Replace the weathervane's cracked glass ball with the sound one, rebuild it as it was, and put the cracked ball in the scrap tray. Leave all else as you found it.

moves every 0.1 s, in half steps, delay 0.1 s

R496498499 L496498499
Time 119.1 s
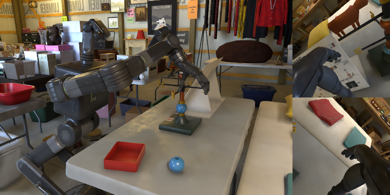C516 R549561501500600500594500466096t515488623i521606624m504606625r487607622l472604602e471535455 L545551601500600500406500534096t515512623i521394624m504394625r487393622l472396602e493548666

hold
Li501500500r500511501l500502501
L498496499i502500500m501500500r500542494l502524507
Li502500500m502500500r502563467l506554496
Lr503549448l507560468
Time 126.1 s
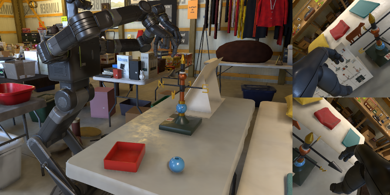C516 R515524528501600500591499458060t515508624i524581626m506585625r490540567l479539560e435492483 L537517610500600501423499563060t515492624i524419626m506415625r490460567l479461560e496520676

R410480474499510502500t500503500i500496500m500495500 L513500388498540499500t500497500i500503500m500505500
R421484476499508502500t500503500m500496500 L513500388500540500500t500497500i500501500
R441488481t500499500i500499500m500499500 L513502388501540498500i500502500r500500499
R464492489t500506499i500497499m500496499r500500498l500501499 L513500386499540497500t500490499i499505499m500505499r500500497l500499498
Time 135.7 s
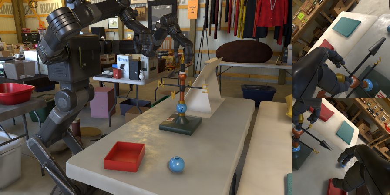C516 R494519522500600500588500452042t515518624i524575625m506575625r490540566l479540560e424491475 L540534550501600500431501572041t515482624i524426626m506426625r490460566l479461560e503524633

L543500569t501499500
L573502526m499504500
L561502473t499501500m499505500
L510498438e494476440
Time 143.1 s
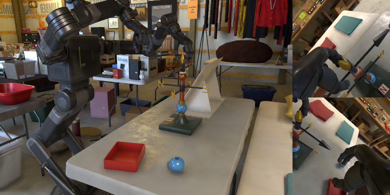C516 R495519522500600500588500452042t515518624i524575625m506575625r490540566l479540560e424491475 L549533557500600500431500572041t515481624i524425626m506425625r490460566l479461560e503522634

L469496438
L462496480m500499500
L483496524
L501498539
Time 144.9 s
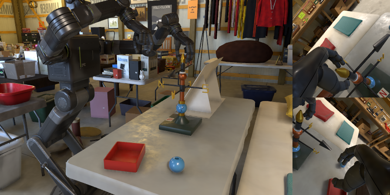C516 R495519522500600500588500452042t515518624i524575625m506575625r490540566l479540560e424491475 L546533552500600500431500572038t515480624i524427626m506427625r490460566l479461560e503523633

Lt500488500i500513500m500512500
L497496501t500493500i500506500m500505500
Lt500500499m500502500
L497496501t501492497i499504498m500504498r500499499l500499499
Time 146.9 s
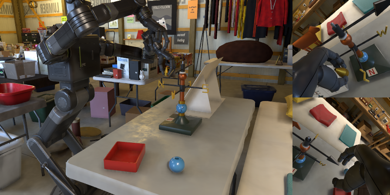C516 R517517535499600500588501452042t515518624i524575625m506575625r490540566l479540560e441488493 L525559577500600500405500530017t515470624i524438625m506437625r490459557l478458551e499541658

R589486555 L489602549500466500500r500498499
R589488555 L491602550500466500500e474546537
R584490551 L491602548502466501500e475542534
R575496546 L491602548502464501500
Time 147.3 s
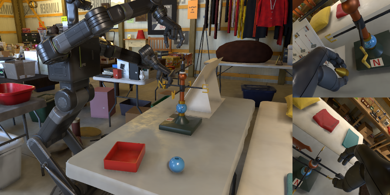C516 R536515547499600500588501452042t515518624i524575625m506575625r490540566l479540560e452488513 L524581587500600500400500506017t515470624i524438625m506437625r490457556l478458551e494551666

R558514534 L491604548500464500500
R539534522 L492602546500466500500
R518560509 L493602538500472500500
R506580502 L492602527502478501500e473536511
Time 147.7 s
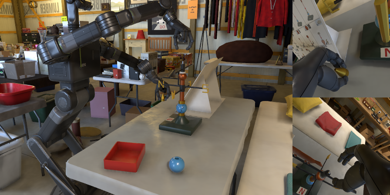C516 R545522553500600500588500452042t515518624i524575625m506575625r490540566l479540560e457492524 L523603597500600499402500482017t515470624i524438625m506437625r490457556l478458551e487561670

R499590497 L495590515503488499500e479528505
R499584497 L498570506501496498500e485522501
R498562499 L497548501e489516500
R496538501 L497530501
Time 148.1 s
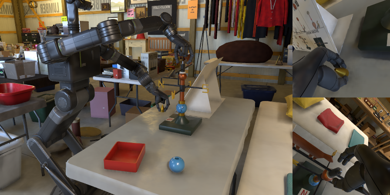C516 R546539552500600500588500452042t515518624i524575625m506575625r490540566l479540560e458500519 L522619599500600500403500477017t515470624i524438625m506437625r490457556l478458551e484566671

R496514501500498500500 L497512501
L496502499
hold
hold
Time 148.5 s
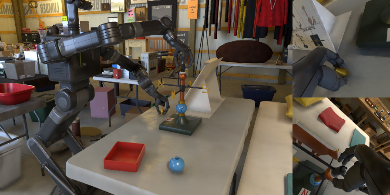C516 R545541553500600500588500453042t515518624i524575625m506575625r490540566l479540560e458501519 L522621599500600500403500477017t515470624i524438625m506437625r490457556l478458551e483567671

Lt501480494
hold
hold
R495496496 L499496497
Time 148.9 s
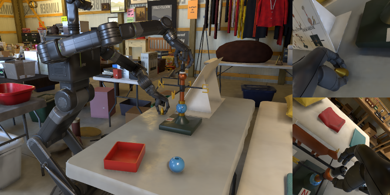C516 R546541552500600500588500453042t515518624i524575625m506575625r490540566l479540560e458501519 L522621599500600500403500477017t514470624i524438625m506437625r490457556l478458551e483567671

hold
L499496497
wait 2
Rt500506500i500495500m500495500 L498498499t501490497i499505498m500505498
R495498496t500511500i500489500m500490500 L498500499t500501500i500501500m500501500
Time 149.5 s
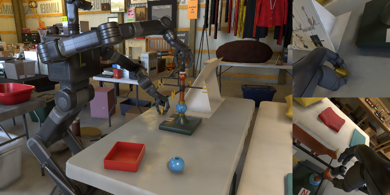C516 R545541552500600500588500453042t515518624i524575625m506575625r490540566l479540560e458501518 L522621599500600500403500477017t514470624i524438625m506437625r490457556l478458551e483567671

Rt500512500i500489500m500489500 Li500499500m500499500
Rt500511500i500488500m500489500 Lt500501500i500498500m500498500
Rt500501500i500499500m500499500 Lt500501500i500497500m500498500
Rt500507498i499497499m500498499r500500499l500500498 Lt500502500i500497500m500497500
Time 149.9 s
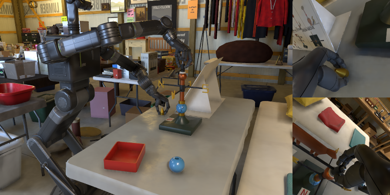C516 R545541552500600500588500453016t515531625i524562626m506562625r490540566l479540560e458501518 L522621599500600500403500477022t514472624i524436625m506435625r490457556l478458551e483567671

Rt501515494i498494497m500495497r500500497 Lt500507500i500492500m500492500r500501504l500501503
R498494499t502519493i499491497m500492496l501500497 Lt501511500i500488500m500489500
R498484499i499492497m500493497r500500497 Lr500502507l501502506
R496470499t502518494i499491497m500492497r500500497l501501498
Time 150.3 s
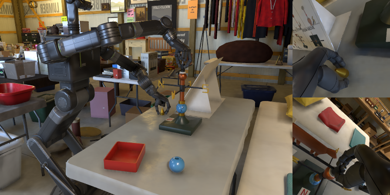C516 R545541552500600500588500453014t515533623i524562625m506562624r490540563l479540557e458501518 L522621599500600500403500477040t515481624i524426625m506425625r490458559l478459554e483567671

R496446499l500500498 Lm501498500r499499503l500500503
R496428499r500500497l500500498 Lr500500502l500500502
R498416499l500500498 Lr500500502
R496424499m499492497r500501497l500501498 Lr500501502
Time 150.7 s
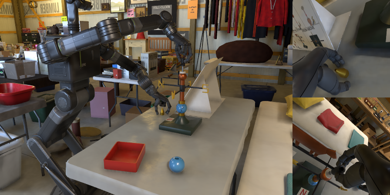C516 R545530552500600500588500452014t515533624i524561625m507562624r490540560l479540554e457495521 L522621599500600500403500477046t515484624i524423625m507422625r490459564l478460558e483567671

R491446497 Ll500500501
R482472491l500501498
R466498482498496499500
R450516474498494499500r500501499
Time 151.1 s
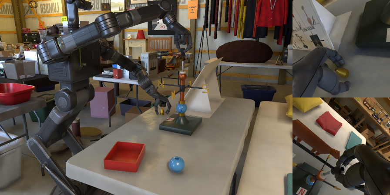C516 R543521551500600500588500453014t515533623i524561625m506562625r490541557l478541552e455491519 L522621599500600500403500477047t515484624i524423625m507422625r490460566l478461559e483567671

R430532464497492501500
R417538458497490501500
R408544454496488501500r499501499
R406546454495488502500
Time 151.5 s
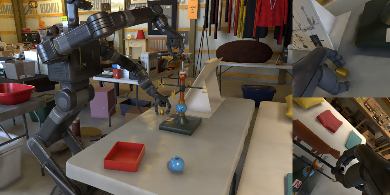C516 R529528544500600498591499458014t515533623i524561625m506562625r490542557l478541551e447493498 L522621599500600500403500477047t515484624i524423625m507422625r490460566l478461559e483567671

R406548455495488502500
R407546456497488503500 L498498499
R407550456497488503500
R409554459495488502500 L498496499
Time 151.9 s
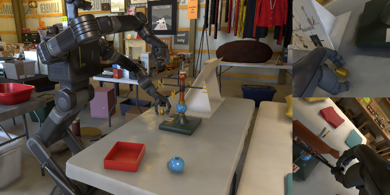C516 R510538534500600494594498466014t515533623i524561625m506562625r490542556l478541551e436497481 L522621599500600500403500477047t515484624i524423625m507422625r490460566l478461559e483567671

R410562466495486502500 L498484499
R414568473495486502500 L498466499500498500500
R423574485495486502500 L499438497498498499500
R429584496495486502500 L502414494496498499500
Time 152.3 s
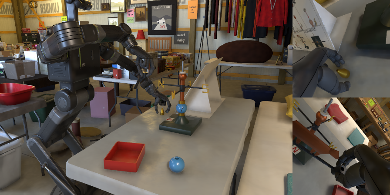C516 R493552528500600491597498476014t515533624i524561625m506562625r490542556l478541551e424505470 L522616598500600500403500476047t515484624i524423625m507422625r490460566l478461559e484565671

R441592511495486502500 L510400478491496497500e524472487
R453596524495486502500 L516400461483490494500e527474473
R469596538495488502500 L523402449476488491500e526480463
R482596549495488502500 L525404443472486490500e524486458
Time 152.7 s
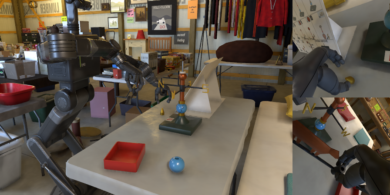C516 R482571530500599487599498486014t515533624i524561625m506562625r490542556l478541551e425514469 L525597592504600491404501472047t515484624i524423625m507422625r490460566l478461559e489560666

R496596558497490501500 L527406442472486488500e523486453
R507590562497492501500 L525406441472486488500e523484449
R513582564497492501500 L524408440472486488500e521482446
R516578563498492499500 L524408440472486490500e520480444
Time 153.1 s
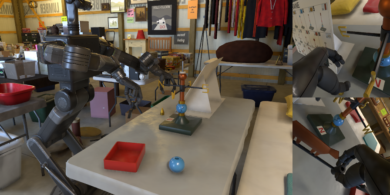C516 R482591542499599485600499492014t515533624i524561625m506562625r490542556l478541551e437526478 L531578579514595472408502462047t515484624i524423625m507422625r490460566l478461559e494557656

R514576550 L525410443474486491500e517478442
R509576533498498499500 L525420443476486489500e514480443
R505570517 L525446443480490491500e511484446
R500562506 L524478445486494493500
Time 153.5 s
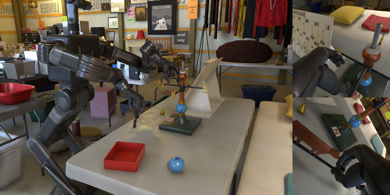C516 R485607551500599483600500495014t515533624i524561625m506562625r490542556l478541551e443537487 L537560567523588458412501453047t515484624i524423625m507422625r490460566l478461559e497553644

R498544499m500491496r500501500 L527512444493496495500
R498528499 L527534444496498499500
R498512499 L523538455
L515528471
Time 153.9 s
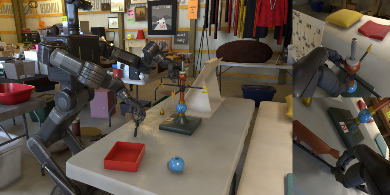C516 R485616551500599483600499495014t515533624i524561625m506562625r490543556l478541551e443541488 L543564555526585454413500451047t515484624i524423625m507422625r490460566l478461559e497554636

L507514487
R497496501
L497498501
hold
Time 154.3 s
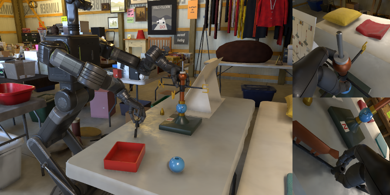C516 R485617551500599483600499495014t515533624i524561625m506562625r490543556l478541551e443541487 L545567552526585454413500451047t515484624i524423625m507422625r490460566l478461559e496555634

hold
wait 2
R500498500 L499498504
R501498503
hold
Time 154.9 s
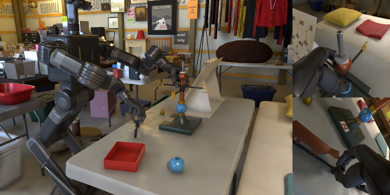C516 R485617551500599483600499495014t515533624i524561625m506562625r490543556l478541551e443541488 L545567553526585454413500451047t515484624i524423625m507422625r490460566l478461559e496555635

hold
hold
R498500499t501509498i499496499m500495498 L498500499t500494500i500505500m500506500
Rt499500500i500499500m500499500 L499500497t500489500i500511500m500511500
Rt500499500i500501500m500501500 Lt500488500i500512500m500512500
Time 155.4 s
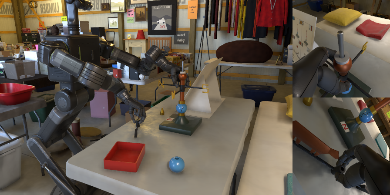C516 R485617551500599483600499495015t515532624i524562625m507562625r490543556l478541551e443541488 L545567553526585454413500451040t515481624i524426625m507426625r490460566l478461559e496555634

Rt500499500i500502500m500502500 Lt500489500i500512500m500513500
Rt500499500i500502500m500503500 Lt500490500i500505500m500502500
R498496499t500498500i500503500m500503500 Lt500498499i500502499m499503498
R498486499t500491500i500509500m500508500r500499502l500499501 Lt501489496i499505498m499506496r500500498l501500498
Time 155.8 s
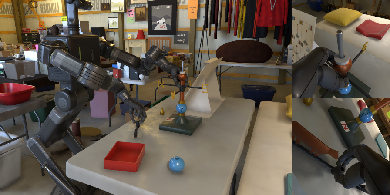C516 R485617551500599483600499495019t515530624i524564625m507565625r490543556l478541551e443541488 L545567553526585454413500451023t515472625i524435626m507434626r490460566l478461559e496555634

R497470501t500487500i500512500m500512500r500498506l501497503 L498496499t502482494i498509497m499511496r500500497
R497444501r500499505l501498505 L497486501t502479493i498510497m500511496r500500497l501500497
R497420501 L497472501i498511497m500512496r500500497
R503404499501500498500i500502500r500500502l500500503 L497446501r500500497l501500498e511470493
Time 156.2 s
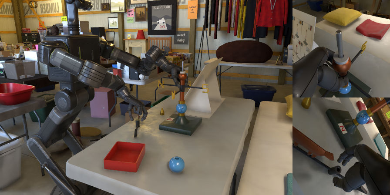C516 R485609551500599483600499495043t515518624i524576625m507576625r490541561l479539555e443535486 L545566552526585454413500451021t515471624i523436625m506435625r490460563l479460557e496554634

R509402499503502499500r500500502 L497422501r500500497l500500498e515458488
R527410497509506499500r500500502l500500502 L497398501r500500497l500500498e517446483
R545424493516510497500r500500502 L497390501e515440476
R568434488521516495500l501500502 L497384501t502479493r500499497l500499498e514434473
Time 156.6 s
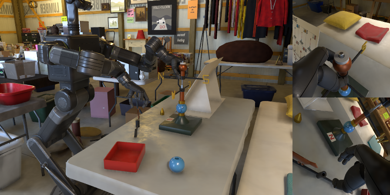C516 R489590551501599488600498493045t515517624i524577625m507577625r490541564l478539558e442525483 L545550552526585454413500451021t515471624i523436625m506435625r490460559l479460554e500544631

R583438483526520492500 L497386501e511434474
R589440483529520491500r500499501 L501402504e509440482
R591438484529520491500 L508416513501502498500r500499499l500499499e506448494
R588440485529520491500r500499501 L520436528501506498500e507464515
